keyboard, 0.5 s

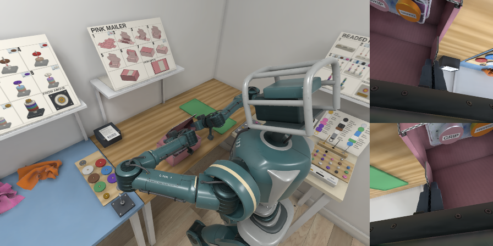R 86 714 826, -51 66 55, -75 -4 -66, 2. L -59 711 686, -53 66 53, -69 3 -72, 2. Base. Camera 1663, 3 65 76, 100 -5 0

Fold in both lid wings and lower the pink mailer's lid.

R> d7 f18 s6 i10 q2 j7 x2 L> d7 f18 s7 i8 e1 j9 x2
